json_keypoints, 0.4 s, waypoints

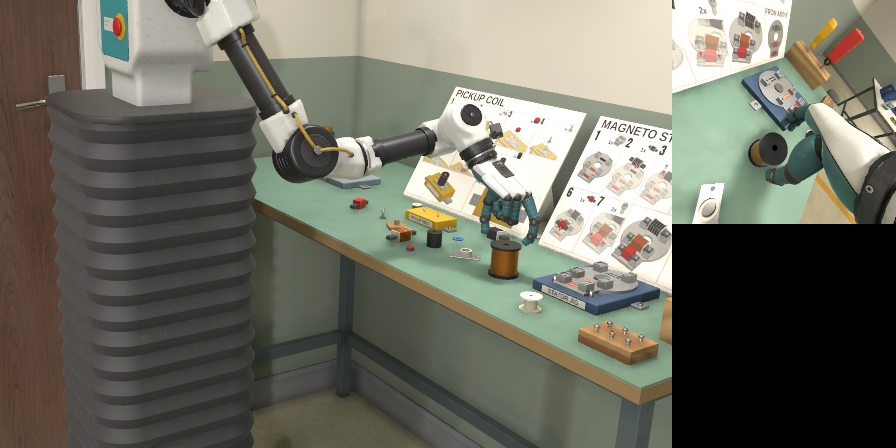R 474 -477 85, 0 0 -100, 30 -95 0, 74, tips 15 2 124, 23 92 126, 6 91 125, -10 40 66, -22 39 60. Base. Camera -690 -1610 569, 54 79 -29, 83 -56 3
{"arm": {"points": [473.7, -477.1, 204.5, 459.3, -432.3, 84.5, 488.1, -522.2, 84.6], "thumb": [14.9, 1.9, 124.3], "index": [23.5, 91.5, 125.6], "middle": [6.0, 91.1, 125.4], "ring": [-9.9, 40.3, 65.9], "little": [-21.5, 39.0, 59.6]}, "base": [0.0, 0.0, 0.000]}

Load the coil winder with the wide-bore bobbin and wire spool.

{"arm": {"points": [473.6, -478.0, 186.1, 460.9, -437.2, 66.1, 486.2, -519.1, 66.1], "thumb": [14.9, 6.9, 124.3], "index": [23.5, 87.5, 125.6], "middle": [6.0, 86.1, 125.4], "ring": [-9.9, 40.4, 65.3], "little": [-21.3, 39.0, 59.7]}, "base": [-0.1, 0.1, -0.001]}
